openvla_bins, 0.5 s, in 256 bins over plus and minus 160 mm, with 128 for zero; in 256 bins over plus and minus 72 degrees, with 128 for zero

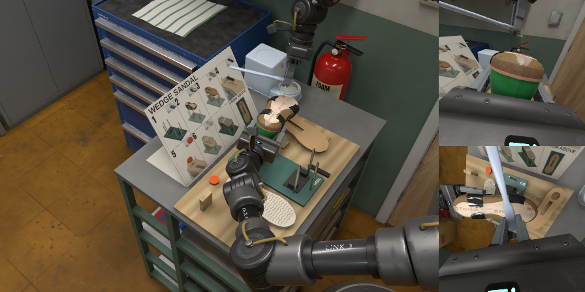R 201 -199 1217, -19 80 57, 11 -56 82, 17. L 149 -62 1205, 42 -64 64, 90 40 -19, 74. Base. Camera 1096, 0 -67 -74

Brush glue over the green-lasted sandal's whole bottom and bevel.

182 76 166 155 102 124 0 128 128 129 133 129 127 151 128 128 128
